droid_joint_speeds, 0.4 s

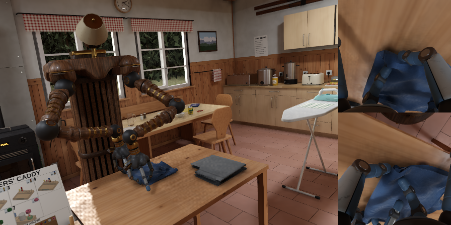R joints 31 70 -127 130 44 -70 39, 360 1 822, 5 16 -99, 29 94 17, 27, tips 0 -23 179, 143 0 160, 0 24 179, -143 0 160. L joints 22 67 -107 100 59 -88 158, 568 9 822, 6 16 -99, -29 -94 -17, 27, tips 0 23 179, 141 0 162, -1 -24 179, -146 0 157. Torso joints 413. Base. Camera 1796 -564 1481, -82 53 -20, 56 82 -10

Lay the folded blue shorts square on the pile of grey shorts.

[0.07, 0.00, -0.04, 0.03, -0.13, 0.12, 0.01, 0.98, 0.000, 0.013, 0.000, 0.000, 0.000, 0.000, -0.001, -0.013, 0.000, 0.000, 0.000, 0.000, -0.05, 0.03, -0.02, -0.01, -0.01, -0.07, 0.04, 0.98, 0.000, -0.016, 0.001, 0.000, 0.000, 0.000, 0.001, 0.014, 0.000, 0.000, 0.000, 0.000, -0.003, 0.000, 0.000, 0.000]
